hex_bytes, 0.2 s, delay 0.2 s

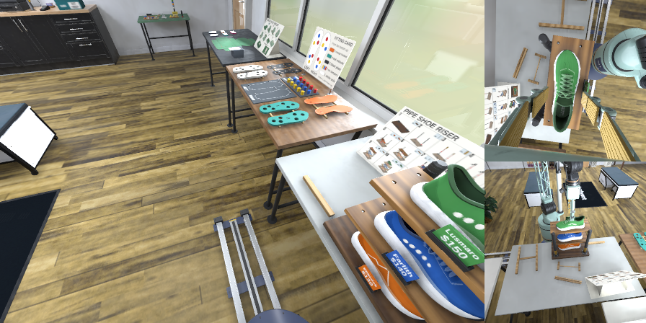R 477 252 132, 1 100 1, -95 1 -30, 90. Base. Head 37 48. Camera 731, 0 74 67, 100 0 0

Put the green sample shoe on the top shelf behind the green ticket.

74C6BB6BF8008008007CA800800800800800
